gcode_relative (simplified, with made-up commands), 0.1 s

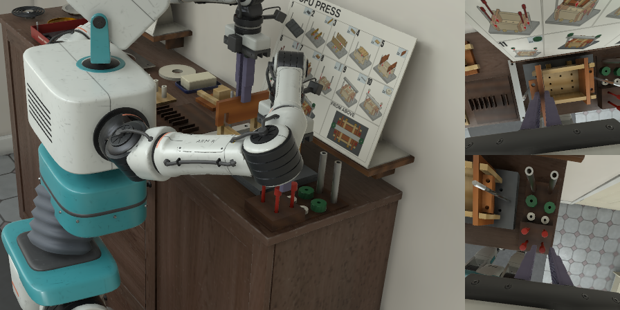R 363 -268 106, 0 0 -100, 9 -100 0, 30. L 448 47 162, -1 0 -100, 9 -100 0, 11. Base. Camera -438 -1458 913, 44 77 -46, 88 -48 5

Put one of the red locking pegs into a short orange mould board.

T1 G91 G1 X0.4 Y-0.5 Z-1.6 A0.0 B0.0 C0.0 S0.2
T2 G91 G1 X0.6 Y-0.3 Z-1.7 A0.0 B0.0 C0.0 S0.0
